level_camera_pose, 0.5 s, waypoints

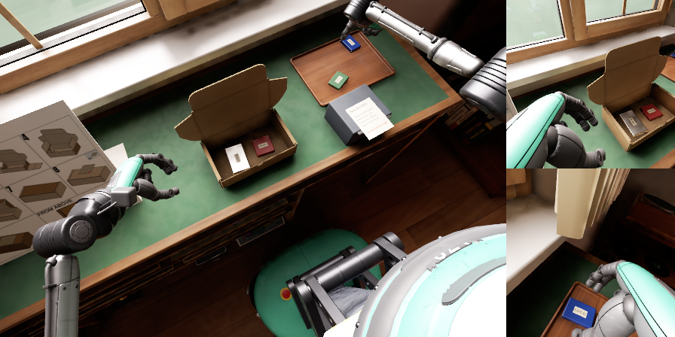R 274 629 679, -15 95 27, 86 -1 52, 62, tips 15 8 125, 24 85 125, 7 85 125, -10 40 66, -22 39 60. L -194 530 184, 51 85 16, 29 0 -96, 33, tips 15 -22 124, 24 -71 125, 6 -71 125, -10 -40 66, -21 -40 59. Base. Camera 1476, -4 93 36, 100 5 0
R568657420485595527586499552062t500500500i500500500m500500500r500500500l500500500 L452633296551585516529500404033t500500500i500500500m500500500r500500500l500500500 B500500500

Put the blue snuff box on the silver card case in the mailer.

R568669420488595528585496552059t501503500i500498500m500499500r500500501l501500500 L451633296551585516529500404033
